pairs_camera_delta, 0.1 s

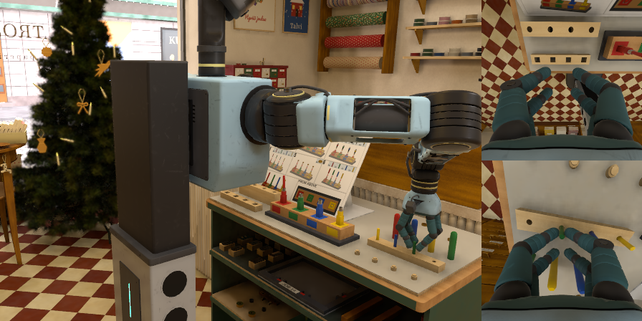R 441 204 1046, -2 97 23, -76 -16 64, 7, tips 19 -11 131, 19 12 131, -19 11 131, -19 -12 131. L 12 -33 1407, -1 98 22, 61 18 -77, 30, tips 18 23 131, 19 -23 131, -19 -23 131, -19 23 131. Base. Camera 481, 1 -97 -23

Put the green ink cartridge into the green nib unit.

R: position x=+0 y=+0 z=+0 grip=-7 thumb thumb_x=+0 thumb_y=+5 thumb_z=+0 index index_x=+0 index_y=-5 index_z=+0 middle middle_x=+0 middle_y=-5 middle_z=+0 ring ring_x=+0 ring_y=+5 ring_z=+0 | L: position x=+0 y=+0 z=+0 grip=-1 thumb thumb_x=+0 thumb_y=+1 thumb_z=+0 index index_x=+0 index_y=+0 index_z=+0 middle middle_x=+0 middle_y=+0 middle_z=+0 ring ring_x=+0 ring_y=+0 ring_z=+0 | base forward=+0 left=+0 turn_left=+0.0
